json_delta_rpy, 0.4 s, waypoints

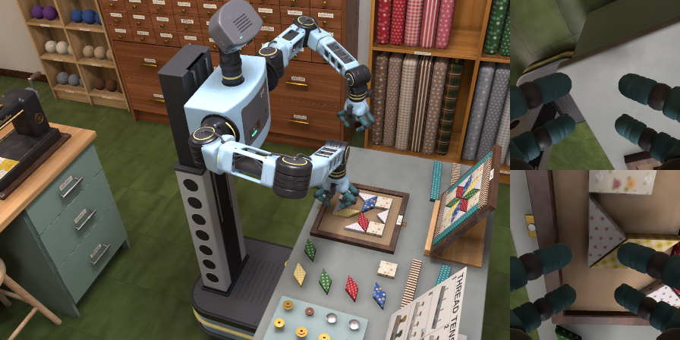R 377 -21 42, 0 0 -100, 100 4 0, 29, tips 19 -23 109, 19 23 110, -19 23 110, -19 -23 109. L 349 342 85, 0 0 -100, 92 -39 0, 30, tips 19 23 109, 19 -23 109, -19 -23 109, -19 24 110. Base. Camera 704 -1212 1250, -35 68 -64, 92 38 -10

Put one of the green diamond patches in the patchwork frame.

{"right": {"position": {"x": -31.2, "y": -170.7, "z": 4.6}, "rotation": {"roll": -0.1, "pitch": 0.0, "yaw": 23.9}, "grip": 0.27, "thumb": {"thumb_x": 0.0, "thumb_y": -0.4, "thumb_z": 0.0}, "index": {"index_x": 0.0, "index_y": 0.3, "index_z": -0.1}, "middle": {"middle_x": 0.0, "middle_y": 0.1, "middle_z": -0.2}, "ring": {"ring_x": 0.0, "ring_y": -0.5, "ring_z": -0.1}}, "left": {"position": {"x": -0.1, "y": -0.7, "z": 0.4}, "rotation": {"roll": 0.2, "pitch": 0.0, "yaw": 0.0}, "thumb": {"thumb_x": 0.0, "thumb_y": 0.5, "thumb_z": -0.2}, "index": {"index_x": 0.0, "index_y": -0.3, "index_z": -0.1}, "middle": {"middle_x": 0.0, "middle_y": -0.1, "middle_z": -0.1}, "ring": {"ring_x": 0.0, "ring_y": 0.1, "ring_z": -0.1}}, "base": {"forward": -0.1, "left": -0.1, "turn_left": 0.0}}
